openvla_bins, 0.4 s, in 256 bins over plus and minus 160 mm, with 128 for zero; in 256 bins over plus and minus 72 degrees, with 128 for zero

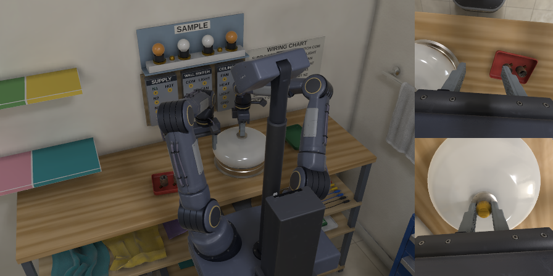R 151 -31 1778, 3 81 59, 5 58 -81, 25. L -7 40 1590, 3 81 58, -94 21 -26, 62. Base. Camera 2042, -3 -81 -58

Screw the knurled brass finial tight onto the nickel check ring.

128 128 128 131 201 181 1 128 128 128 128 128 128 143 128 128 128
